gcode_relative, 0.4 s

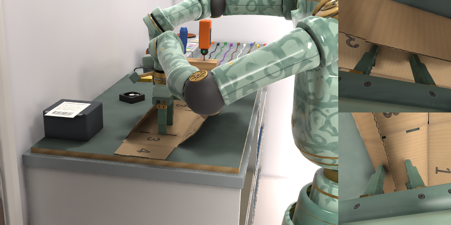R 511 -70 76, -12 1 -99, -99 9 12, 40. L 494 61 30, 0 0 -100, -9 -100 0, 64. Base. Camera 298 1299 478, 14 -94 -31, -99 -15 1

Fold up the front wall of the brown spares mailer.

T1 G91 G1 X36.6 Y-3.9 Z5.7 A0.1 B-1.9 C-0.1 S39.7
T2 G91 G1 X0.0 Y0.0 Z0.0 A0.0 B0.0 C0.0 S64.4
